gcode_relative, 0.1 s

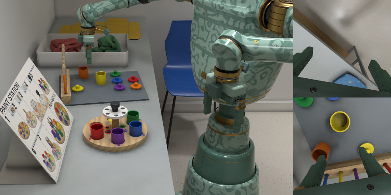R 380 -556 133, 3 0 -100, 36 93 1, 65. L 410 370 272, 1 0 -100, 0 100 0, 110. Base. Camera 1136 1109 843, -49 -75 -45, -84 54 1

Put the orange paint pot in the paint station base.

T1 G91 G1 X-1.5 Y-20.7 Z-6.8 A0.3 B0.2 C-0.2 S64.7
